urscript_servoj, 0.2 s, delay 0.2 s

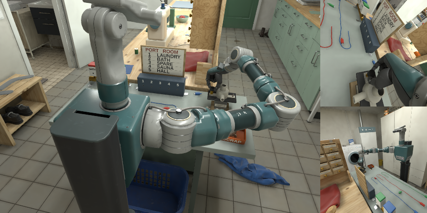R joints 84 62 -74 85 104 -67 -30, 595 -268 1007, 1 1 -100, 64 77 1, 10, tips 16 29 124, 16 64 125, 6 43 71, -10 41 63, -21 40 57. Torso joints 664. Base. Camera -380 -223 1558, 80 18 -58, 22 -97 0
servoj([1.4575, 1.0836, -1.2912, 1.4881, 1.8127, -1.1657, -0.5299])
rq_move(228)
set_thumb([0.016, 0.029, 0.124])
set_index([0.016, 0.064, 0.125])
set_middle([0.006, 0.043, 0.071])
set_ring([-0.010, 0.041, 0.063])
set_little([-0.021, 0.040, 0.057])
set_torso([0.664])
set_base([0.000, 0.000, 0.0000])

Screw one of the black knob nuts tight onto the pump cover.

servoj([1.5583, 1.1362, -1.4270, 1.7539, 1.2952, -1.1184, 0.4882])
rq_move(255)
set_thumb([0.017, 0.051, 0.117])
set_index([0.018, 0.047, 0.118])
set_middle([0.007, 0.043, 0.066])
set_ring([-0.009, 0.040, 0.059])
set_little([-0.020, 0.040, 0.054])
set_torso([0.660])
set_base([0.000, 0.000, 0.0002])
